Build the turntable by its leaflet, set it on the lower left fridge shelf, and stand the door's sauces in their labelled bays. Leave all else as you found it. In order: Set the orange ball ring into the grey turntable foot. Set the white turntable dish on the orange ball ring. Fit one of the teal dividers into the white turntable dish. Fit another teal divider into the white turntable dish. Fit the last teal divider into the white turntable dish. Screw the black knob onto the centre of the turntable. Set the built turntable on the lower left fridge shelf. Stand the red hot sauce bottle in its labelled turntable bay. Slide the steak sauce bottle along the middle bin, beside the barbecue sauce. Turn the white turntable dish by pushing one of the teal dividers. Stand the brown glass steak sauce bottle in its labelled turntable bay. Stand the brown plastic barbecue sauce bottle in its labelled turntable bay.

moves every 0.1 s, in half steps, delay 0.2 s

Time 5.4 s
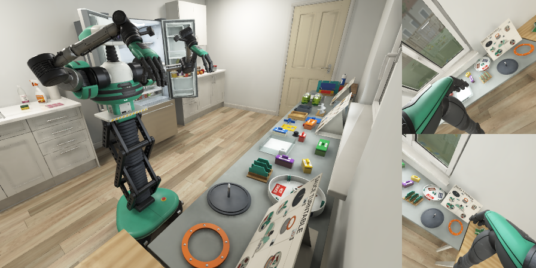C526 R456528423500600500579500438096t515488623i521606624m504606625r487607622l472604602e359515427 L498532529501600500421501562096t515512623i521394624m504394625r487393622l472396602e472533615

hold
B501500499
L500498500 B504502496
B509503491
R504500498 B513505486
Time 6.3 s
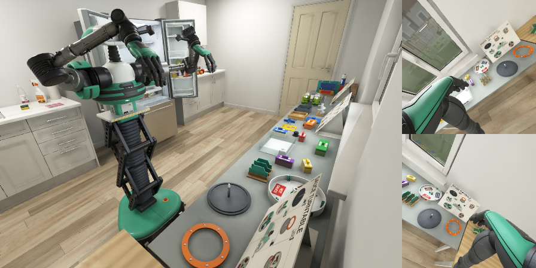C526 R456528418500600500576500435096t515488623i521606624m504606625r487607622l472604602e360515426 L502532523501600500424501565096t515512623i521394624m504394625r487393622l472396602e480533609

B533512466
B536513462
B538513459
B540514457
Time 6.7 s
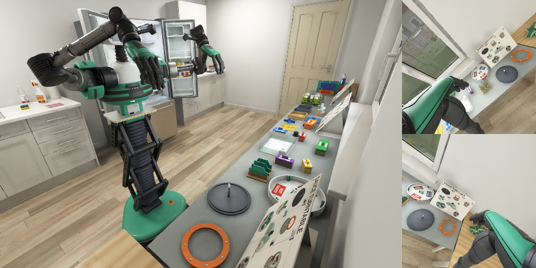C526 R457528406500600500570500428096t515488623i521606624m504606625r487607622l472604602e363515423 L513532506501600500430501571096t515512623i521394624m504394625r487393622l472396602e499533595

B542514456
B543515455
B543515455
B543515455
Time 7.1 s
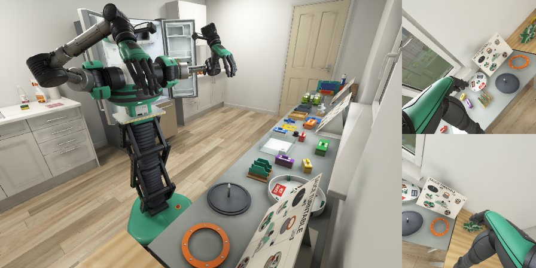C526 R457528390500600500560500420096t515488623i521606624m504606625r487607622l472604602e365515419 L525532482501600500439501580096t515512623i521394624m504394625r487393622l472396602e522533572

B542514455
B541514456
B540514458
B538513461
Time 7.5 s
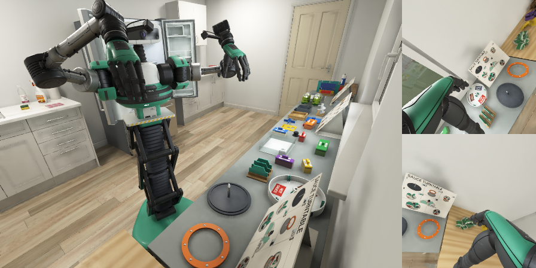C526 R454528373500600500549500413096t515488623i521606624m504606625r487607622l472604602e367515414 L534532455501600500451501587096t515512623i521394624m504394625r487393622l472396602e543533544

B535512464
B531511466
B528510470
B524509474
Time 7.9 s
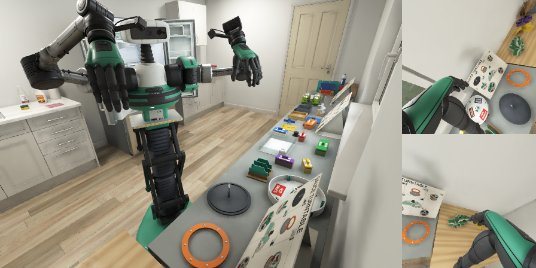C526 R450528357500600500538500408096t515488623i521606624m504606625r487607622l472604602e368515409 L539532430501600500461501592096t515512623i521394624m504394625r487393622l472396602e558533517

B521508478
B516506482
B512505488
B507503493
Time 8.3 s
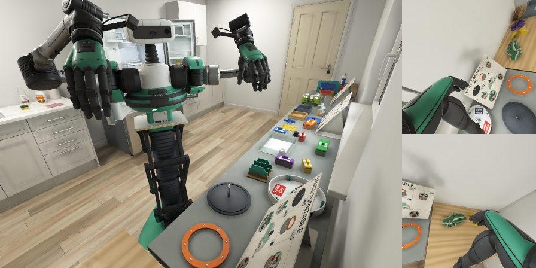C526 R446528348500600500531500405096t515488623i521606624m504606625r487607622l472604602e368515406 L540532413501600500469501595096t515512623i521394624m504394625r487393622l472396602e567533498

hold
hold
hold
hold
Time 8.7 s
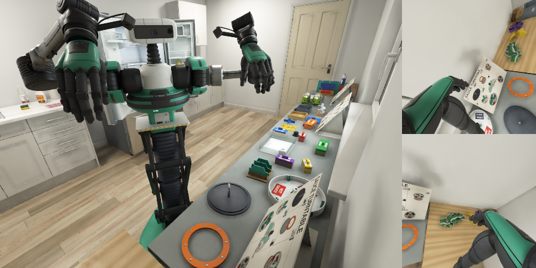C526 R445528345500600500528500404096t515488623i521606624m504606625r487607622l472604602e368515405 L541532407501600500472500596096t515512623i521394624m504394625r487393622l472396602e569533492

Li501500500r500511501l500502501
Li502500500m501500500r500542494l502524507
Li502500500m502500500r502563467l506554496
Lr503549448l507560468
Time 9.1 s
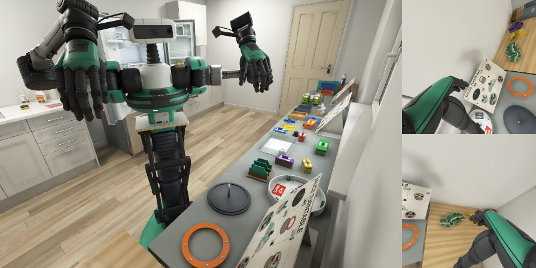C526 R444528346500600500528500404096t515488623i521606624m504606625r487607622l472604602e368515405 L540532408501600499471501596096t515512623i521394624m504394625r488396622l472396603e569533493

Ll504536455
Ll501509466
Ll500499488
Lr500499495l501500495
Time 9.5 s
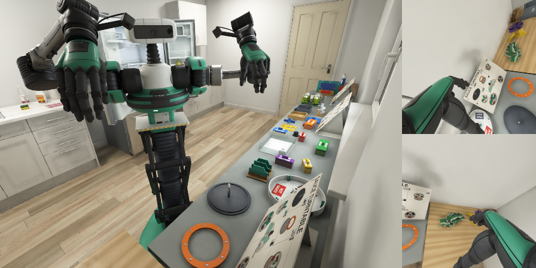C526 R444528345500600500528500404096t515488623i521606624m504606625r487607622l472604602e368515405 L540532408501600500471501596096t515512623i523394624m506394625r490461574l479462576e569533493

Ll501499497
Ri501500500r500489501l500498501 Ll500499497
Ri502500500m501500500r500458494l502476507
Ri502500500m502500500r502437467l506446496
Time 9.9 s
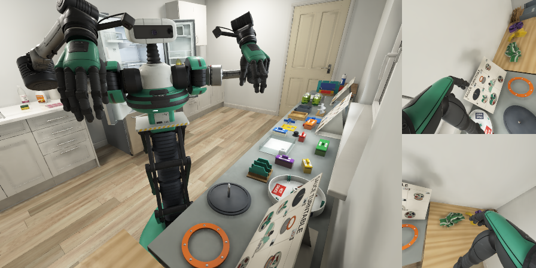C526 R444528345500600500528500404096t515488623i521606624m504606625r487607622l472604602e368515405 L540532408501600500471501596096t515512623i523394624m506394625r490460567l479461561e569533493

Rm502500500r503452448l507440468
Rl504464455
Rl501491466
Rl500501485
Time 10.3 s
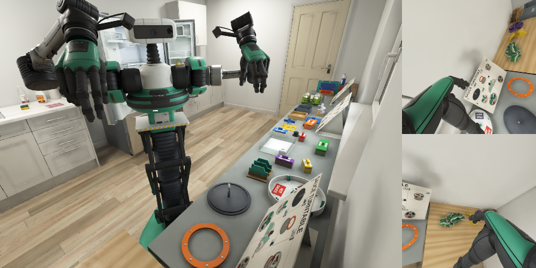C526 R444528345500600500528500404096t515488623i523605624m506606625r489542589l477548596e368515405 L540532408501600499471501596096t515512623i523394624m506394625r490460566l478461560e569533493

Rr500500495l501500495
R502500501501500498500l501501497
R507504504503500495500r500500498
R518510509507500488500r500500499
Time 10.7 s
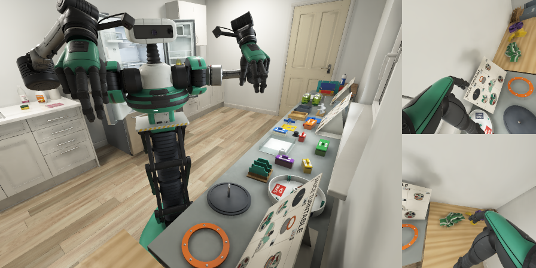C526 R444528345500600500528500404096t515488623i523606624m506606625r490540569l479538561e368515405 L540532408501600500471501596096t515512623i523394624m506394625r490460566l478461560e569533493

R532518512511500481500e498506499
R544524519519500472500e499508497
R556526527526502464500e497512498
R566526534535504458500e498518496
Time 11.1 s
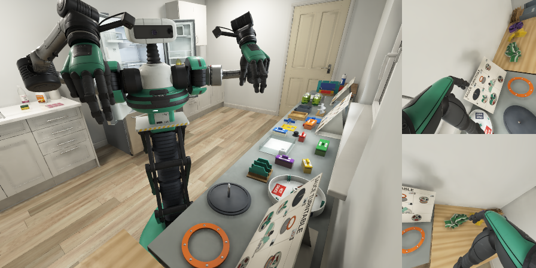C526 R449530347508600505528502404096t515488623i523606624m506606625r490540566l479539559e368516405 L540532408501600500471501596096t515512623i523394624m506394625r490460566l478461560e569533493

R573522541541508450500e499520495
R577514546552512445500e496526495
R578504549562516439500e496526495
R577494546573522436500e492528498
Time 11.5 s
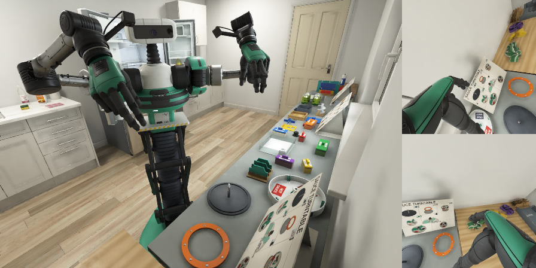C526 R463535355538589527528517405096t515488623i523606624m506606625r490540566l479539559e368520404 L540532408501600499471501596096t515512623i523394624m506394625r490460566l478461560e569533493

R570482539586528435500e493536496
R562470525596532436500e495536497
R548466505605536437500e493538496
R535468481616542439500e488538500
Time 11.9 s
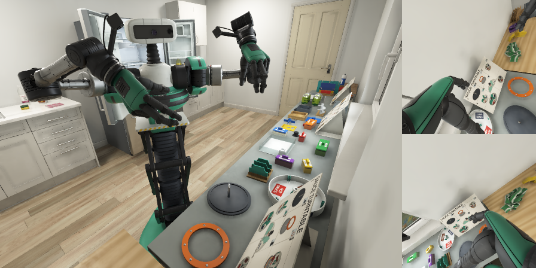C526 R481532366575540552529551419096t515488623i523606624m506606625r490540566l479539559e367526403 L540532408501600500471501596096t515512623i523394624m506394625r490460566l478461560e569533493

R522470459624544441500e490536501
R520478447631542441500e501542498
R518490439637542442500e509540496
R512518433642542445500e511540497
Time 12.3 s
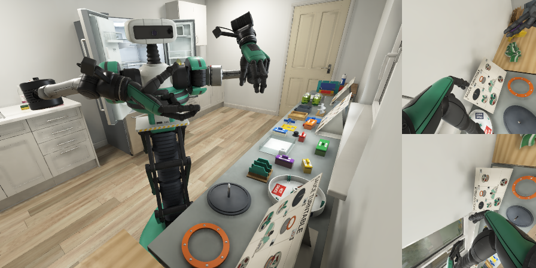C526 R490523362590465527543584467096t515488623i523606624m506606625r490540566l479539559e366533403 L540532408501600500471501596096t515512623i523394624m506394625r490460566l478461560e569533492

R501556431645542449500
R491590437644542453500
R485622451640542460500
R479644469638544464500
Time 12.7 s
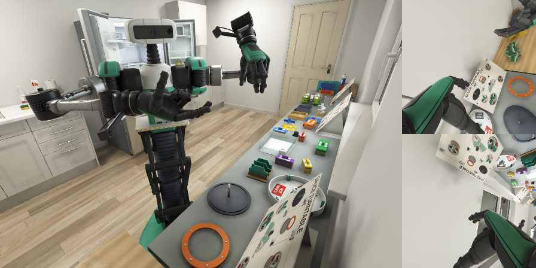C526 R492525344564445447575559529096t515488623i523606624m506606625r490540566l479539559e368541402 L540532408501600500471501596096t515512623i523394624m506394625r490460566l478461560e569533492

R470660480637550465500
R464668495633552468500e509536505
R460666516626554473500
R461654538614554480500
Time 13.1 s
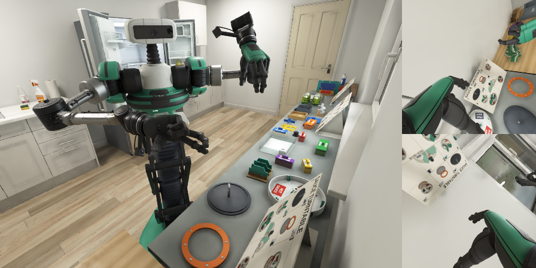C526 R486558335529515406596498529096t515488623i523606624m506606625r490540566l479539559e370551403 L540532408501600499471501596096t515512623i523394624m506394625r490460566l478461560e569533492

R467636555604550485500e508532507
R471614564591546489500e506524506
R476594565578542495500e506522506
R480574558565538497500e506520506
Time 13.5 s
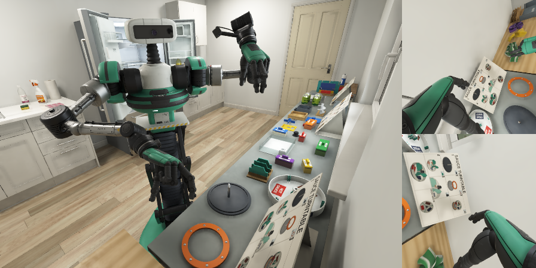C526 R477594343506582443595477477096t515488623i523606624m506606625r490540566l479539559e371558404 L540532408501600500471501596096t515512623i523394624m506394625r490460566l478461560e569533493

R483556548552532498500
R486538536539524500500
R490524524525516501500
R495512513513508501500
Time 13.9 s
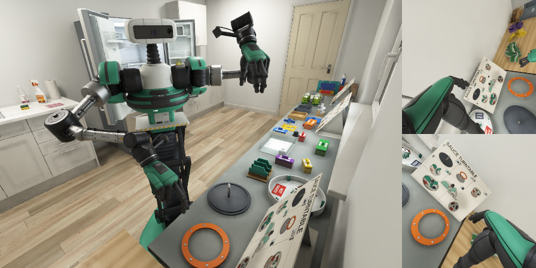C526 R472611357500599488582494443096t515488623i523606624m506606625r490540566l479539559e372563406 L540532408501600499471501596096t515512623i523394624m506394625r490460566l478461560e569533492

hold
hold
hold
hold
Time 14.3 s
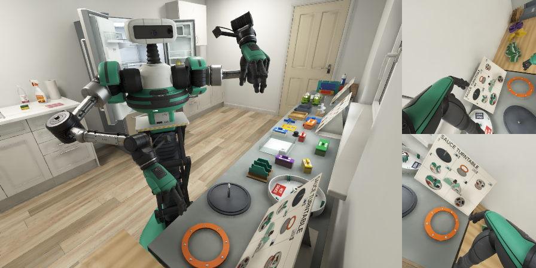C526 R470615362499600501577502437096t515488623i523606624m506606625r490540566l479539559e373564406 L540532408501600500471501596096t515512623i523394624m506394625r490460566l478461560e569533492

hold
hold
R500498500
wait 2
R502508501t500501500i500497501m500499500 L493526491500510500500t500499500i500503501m500501500
R505518503t500506501i500490501m500493500 L486556480500520500500t500494501i500510501m500507500
R507524504t500512501i500486501m500488500 L482580471501528498500t500488501i500514501m500512500
R507522504t500514501i500488500m500488500 L480592467501534498500t500486501i501512500m500512500
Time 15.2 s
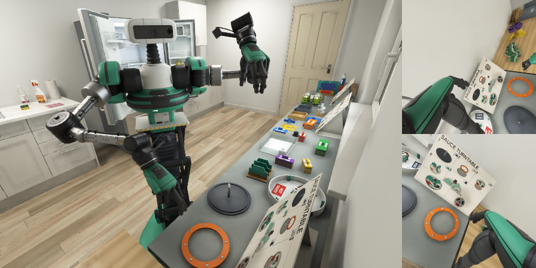C526 R471615361499600501578502437096t515488623i523605625m506606625r490540566l479539559e373564406 L540534407501600499474501597096t515512623i523395625m506394625r490460566l478461560e569534493

R509524505t500511500i501489500m500488500 L477600465500536500500t500488500i501511500m500512500
R509528505t500510500i501489500m500488500 L478600463498536499500t500489500i500511500m500512500
R510532506t500512500i500489500m500488500 L478600463498538499500t500487500i500511500m500512500
R512534507t500513500i500489500m500488500 L478600463498538499500t500487500i500511500m500512500
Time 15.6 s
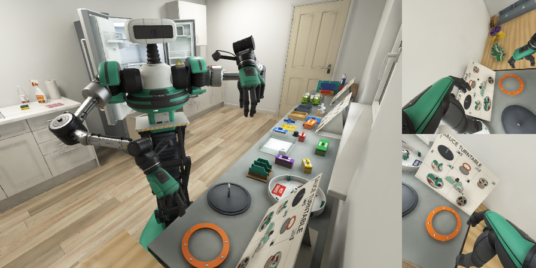C526 R472620362499600501578502437072t515503624i523588626m506591625r490540566l479539559e374566407 L535553400502600500497500600071t515497624i524412626m506409625r490460566l478461560e569539495

R512536507t500511500i500495500m500489500 L477602465498536499500t500489500i500505500m500511500
R510536506t500503500i500495500m500495500 L478602463498536499500t500498500i500505500m500505500e493528477
R510536506t500502500m500497500 L478602463500536500500t500498500m500503500e491528472
R512536507 L478600463501536498500i500503500
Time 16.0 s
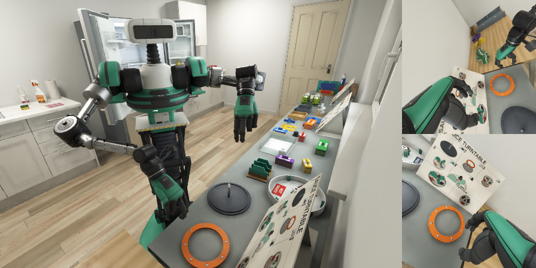C526 R475628364499600501578502437043t515518624i524575626m506576625r490540566l479539559e377570408 L530575393503600499525500597042t515482624i524425626m506424625r490460566l478461560e568545493

R511538509t500509499i499495499m500494499r500501498l500500499 L477600465499536497500t501490499i499505499m500505499r500500498l500500498
R511534509t500501500i500499500m500499500r500501500l500499500 L477600465498536499500t500499500i500501500m500501500r499500500l501500500
R510532506t500501500i500501500 L478600466498536499500t500501500i500498500r500500501
R510532506t500498500r500500501l500500501 L478600463498536499500l500500501
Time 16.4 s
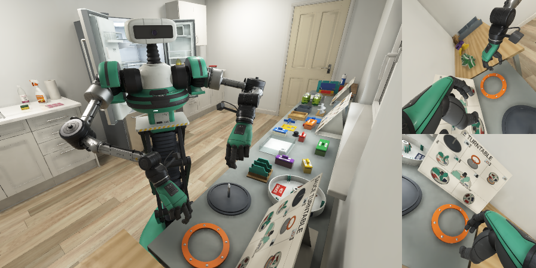C526 R477636365499600501578502437035t515521624i524571625m506572625r490540566l479540559e380573409 L525597385504600499550499587034t515478624i524429625m506428625r490460565l478461559e566553485

R510530506e512506503 L478600463498538499500
R508528507 L477600465498538499500
R507524504 L478600463498536499500
R506522506 L480600463500536500500
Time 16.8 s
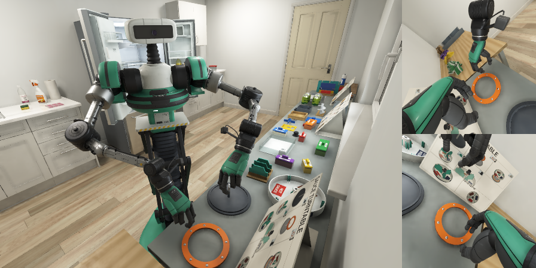C526 R479643367498600501578502437035t515522624i524572625m506572625r490541566l479539560e383576410 L520618377504600498572499570036t515479624i524428625m506428625r490460566l479461560e559563475

R505516503 L485590463502532501500
R505512503 L489578463503528502500
R503510502 L493560468503522502500
R502508501 L495544476502516501500
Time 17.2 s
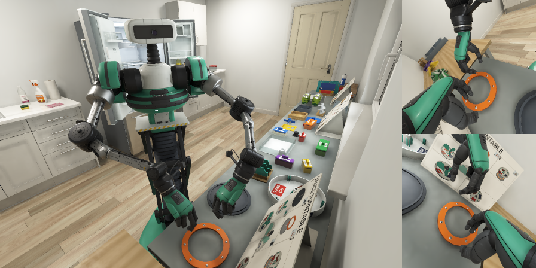C526 R481647368499600501578502437035t515521624i524572625m506572625r490541566l479539560e385577411 L516639369503600498587498548036t515479624i524427625m506428625r490460566l478461560e545572461

R502506501 L499526486501510498500
R501504503 L501512494501504498500
R501502503
L504500500500500500500
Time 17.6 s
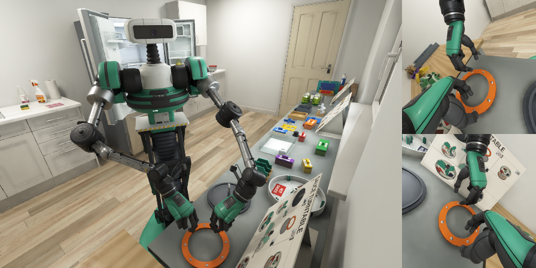C526 R481650368499600501578502437035t515521624i524572625m506572625r490541566l479539560e386578411 L514649364502600500593498536036t515479624i524427625m506428625r490460566l478461560e528572447

hold
L500500500
hold
R498500499500496500500 L499500502500496500500
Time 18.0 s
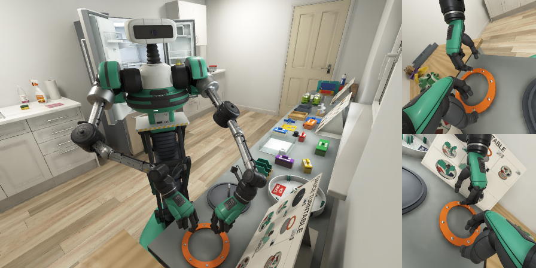C526 R482650368499600501578502437035t515521624i524572625m506572625r490541566l479539560e386578412 L514650364502600501593498536036t515479624i524427625m506428625r490460566l478461560e526571446

R498502496500492500500 L499502506500492500500
R495506492500486500500 L497506512500486500500
R494508490500478500500 L495508516500478500500
R492512486500470500500 L490510520501470498500e551514551
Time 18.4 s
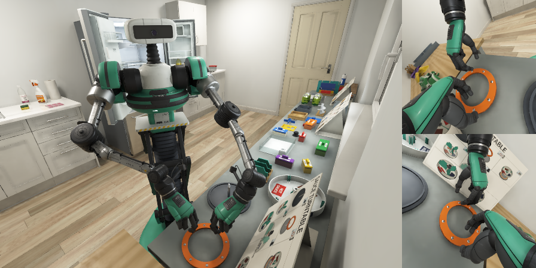C526 R481650368499600501579502439035t515521624i524572625m506572625r490541566l479539560e386578411 L514650364502600501592498538036t515479624i524427625m506428625r490460566l478461560e529572448

R490514485500466500500 L488512523501466498500
R490512485500466500500 L488512523500466500500
R492510486500470500500 L489512522499470502500
R494506490498476499500 L493508516499478502500
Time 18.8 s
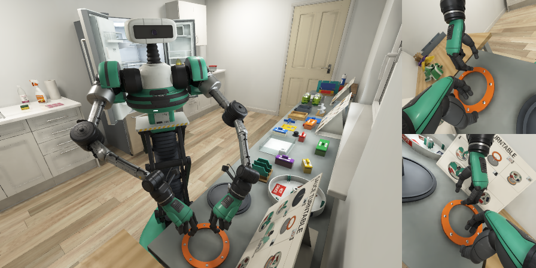C526 R480653365498600501590502456035t515521624i524572625m506572625r490541566l479539560e388576410 L512652368502600501583497556036t515479624i524427625m506428625r490460566l478461560e539576458

R497504493498484499500 L496504511500486500500
R498504499500492500500 L497502505500492500500
R498502499 L498502503500496500500
R498500499500498500500
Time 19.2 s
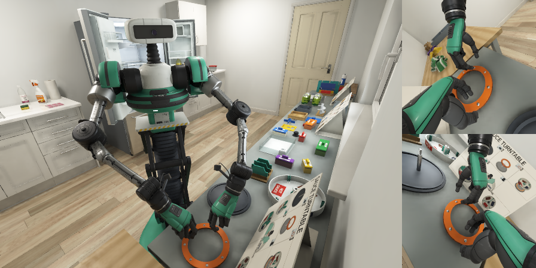C526 R478654362498600500596502473036t515521624i524572625m506572625r490541566l479539560e390576410 L511654372501600501572498570036t515479624i524427625m506428625r490460566l478461560e544577464

hold
hold
hold
hold
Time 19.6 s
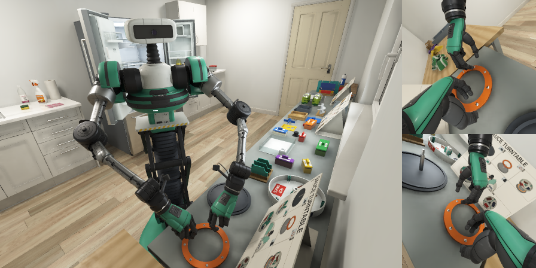C526 R478655362498600500597502475036t515521624i524572625m506572625r490541566l479539560e390576410 L510655372501600501570498571036t515479624i524427625m506428625r490460566l478461560e544577465

hold
L498498499
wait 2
R502510504 L498510499
R505524508 L497520498500498500500
R507536509502502501500 L497532498
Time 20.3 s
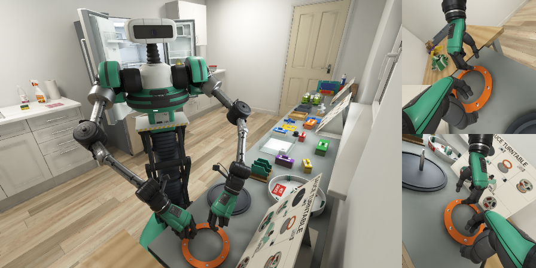C526 R478655362498600500597502475036t515521624i524572625m506572625r490541566l479539560e390576410 L510654372501600501571498571036t515479624i524427625m506428625r490460566l478461560e544577465

R505542503 L498536496
R503536502 L498532499
R501526503 L498522499
R500512500 L500510500
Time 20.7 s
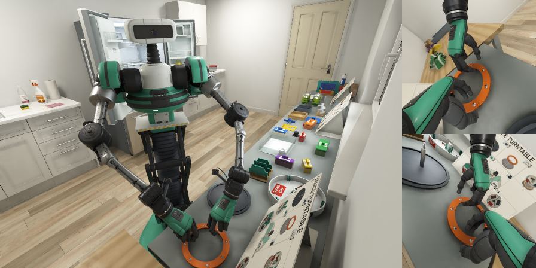C526 R479662364498600501597502474036t515521624i524572625m506572625r490541566l479539560e395579412 L510660371501600501570498571036t515479624i524427625m506428625r490460566l478461560e540580463

hold
Ri500502500m500502500 Lm501499500
Rm501502501
Rt500503501i500499501m500499501 Lt500497500i500502500m500502500
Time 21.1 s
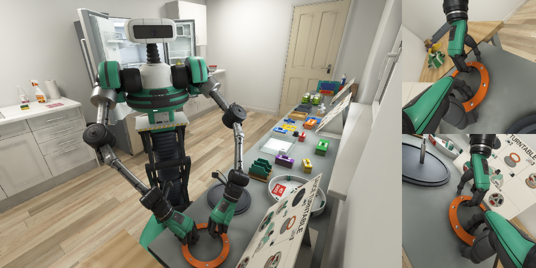C526 R480664364499600501597501474034t515521624i523571625m506571625r490541566l479539560e397580413 L509663371501600501570499571036t515479624i523428625m506428625r490460566l478461560e538581463

Rt500504501i500497501m500496501 Lt500495500i500504500m500505500
Rt500505500 Li500505500
Rt500508499i500494500m500495500 Lt500496500i500505500m500505500
Ri500494500m500495500 Lt500496500i500505500m500505500
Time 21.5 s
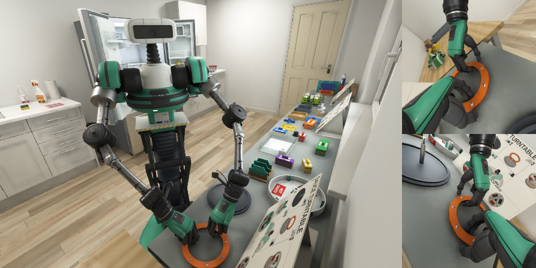C526 R480664364499600501597501474033t515522625i524570626m506570625r490541566l479539560e397580413 L509663371501600501570499571032t515476624i524429625m506430625r490460566l478461560e538581463

Rt500505500i500493500m500495500 Lt500496500i500505500m500505500
Rt500499500i500492499m500495500 Lt500501500i500506500m500505500
Ri500492499m500499500 Li500506500m499500500
Ri500493500 Li500506500m500499500
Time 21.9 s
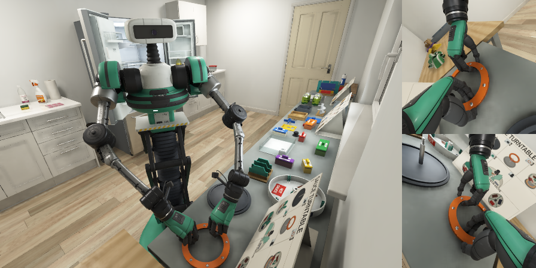C526 R480664363499600500597501474022t515528624i524567626m506564626r490541566l479539560e397580413 L509663371501600501570499572022t515472624i524434626m506436625r490460566l478461560e539581463

Rt500506499i499497499m500497499 Lt500496499i500502499m500502499
Rt501514496i499494497m500493497r500500497l500500498 Lt501488498i499505498m500507498r500500498l500500498
Rt502521494i498490496m500490496 Lt501482495i498509497m500510497r500500497l501500497
R493506503i498489496r500500497l501500497 L502500501t502480494i498511496m499510496r500500497
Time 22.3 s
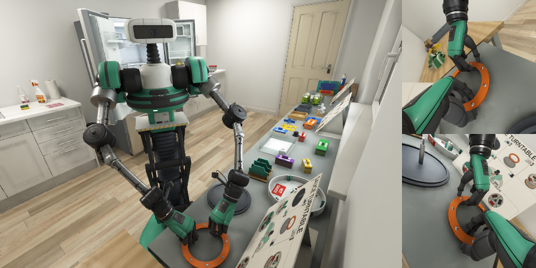C526 R480664363499600500597501474020t515527624i524562626m506563626r490541566l479539560e397580413 L509663371501600500570499572021t515473624i524438626m506437625r490460566l478461560e538581463

R495490501m499490496r500500497 L502486501m499510496r500500497l501499497
R496470502l501501498e477482484 L502468501r500500497
R500448504t501518494r500500497l500500498e468472479 L504448505m500511496r500500497l500500498e533474511
R505436515l500500498 L510436515t502481494m500511495r500500497l500500498
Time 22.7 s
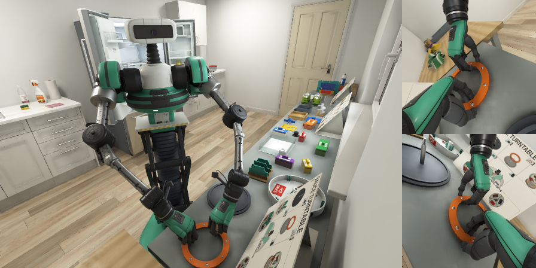C526 R480663364498600501597502474017t516530624i524562625m507562625r490541562l479539557e396580413 L509662371501600501570499571017t515471624i524438625m506438625r490460563l479460556e539580463

R516422535r500500497l500500498 L522422534500502500500
R527418556502502501500 L531418553502504501500r500499497l500499498
R538424574502504501500r499501498l500501498 L542422569502504501500
R547436586501504503500 L550432581502504501500
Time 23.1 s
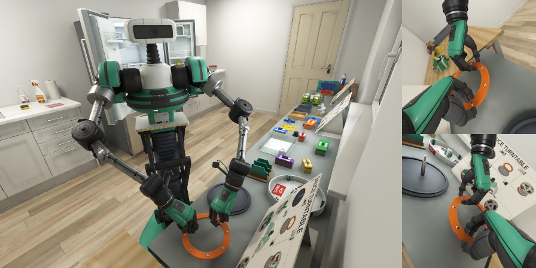C526 R482651367498600501597502474017t515530624i523562625m506562625r491540559l479540554e389574409 L511650375501600501570498571017t515470624i524438625m507438626r490460559l479460554e548575468

R551448593 L553446590502504501500r499499499l500499498
R552458596502504501500r500501499l500501499 L556456594502504501500
R553468599502504501500 L554466597502504501500
R553480602500504500500e543508507 L556476598502504501500i499510497r500498499
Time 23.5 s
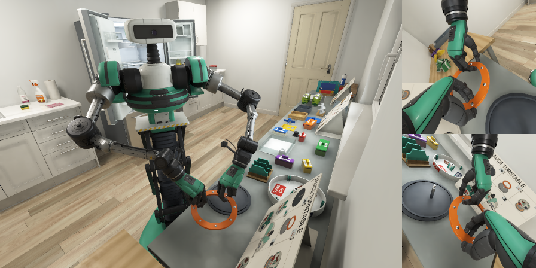C526 R491637385497600501596503472017t515530624i523562625m506562625r490541557l479541552e388571407 L521636391501600501572498569017t515471624i524439625m507438625r490459557l478459552e561566485

R553498602500504500500i499490497r500501499 L556494598500504500500
R552516601 L552512596500504500500
R544544591500502500500 L544540587500504500500
R534566572499504497500 L535562570501504498500
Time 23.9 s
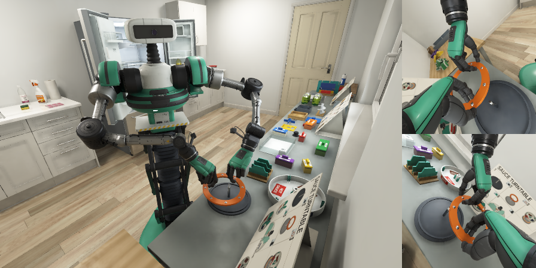C526 R503632406497600501595503468017t515530624i524562625m506562625r490542556l478542551e397573409 L533632411501600501574499567017t515471624i524438625m507439625r490457556l478458551e567555503

R520578545499502497500 L520574545
R508576521 L509574520
R501564505 L504562505
R498546499e506512510 L500544500
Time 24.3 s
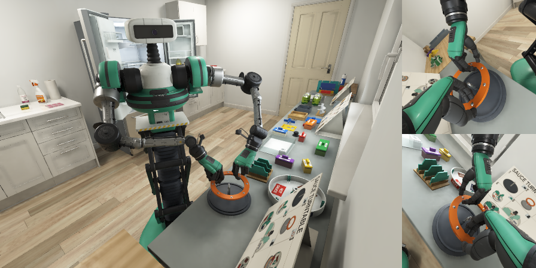C526 R510645422498600501594502467017t515530624i524561625m506562625r490543556l478542551e405582416 L541644426501600501575498566017t515471624i525438625m507439625r490457556l478458550e568551511

R498526499e503504502 L499524502498500499500
L499510502
R499502502 L500500500
R498500499
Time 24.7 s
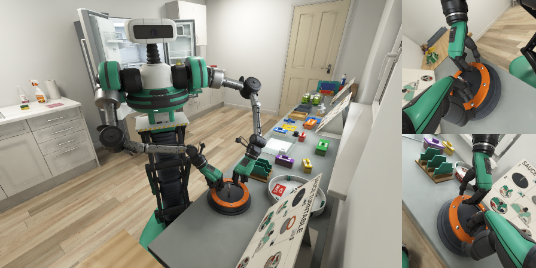C526 R511655422498600501594502467017t515530624i524561625m506562625r490543556l478542551e406585419 L541654427501600501576498566017t515470624i525438625m507438625r490457556l478458550e567557509

hold
hold
hold
R496508502496500502500 L498510503496500502500
R494518506493500503500 L497522505493500503500t502481494m499512494e498504499
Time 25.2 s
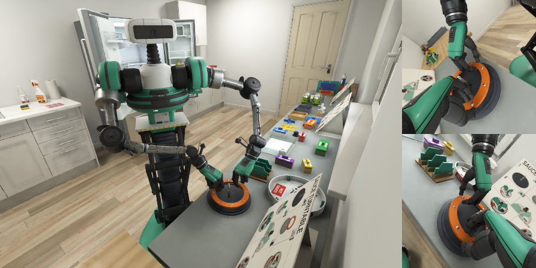C526 R511656422498600501594502467017t515530624i524561625m506562625r490543556l478542551e406585419 L541655427502600501576498566017t515470624i525438625m507438625r490457556l478458550e567557509

R494520506493500503500 L497522505493500503500
R496514502 L499514502
R498510499 L500510500
R498506499 L500506500
